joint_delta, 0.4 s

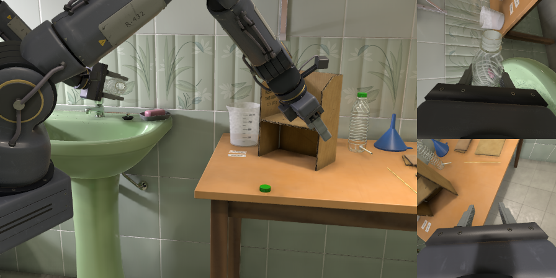R joints 36 41 13 80 102 -20 -104, 623 -523 922, 58 -33 -75, -66 -72 -19, 56. L joints 7 51 8 97 163 34 -104, 689 119 951, 89 -31 -32, -33 4 -94, 51. Torso joints 526. Camera -398 -797 1191, 84 47 -28, 49 -87 1

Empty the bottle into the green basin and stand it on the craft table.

L375522444492512494729498
